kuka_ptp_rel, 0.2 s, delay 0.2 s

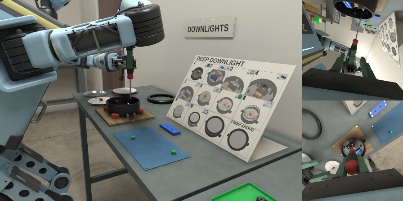R joints 133 26 -80 109 -73 100 -75, 425 -74 224, -1 1 -100, -34 -94 -1, 29. L joints 94 48 -71 107 -20 47 -85, 445 41 205, -22 -97 0, 97 -22 0, 46. Torso joints 363. Base. Camera 142 -955 335, 38 88 -28, 92 -39 1

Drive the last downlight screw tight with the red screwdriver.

R: PTP_REL {A1 -0.06, A2 0.01, A3 -0.02, A4 -0.03, A5 -0.06, A6 -0.01, A7 -0.06}
R: GRIP(0.5)
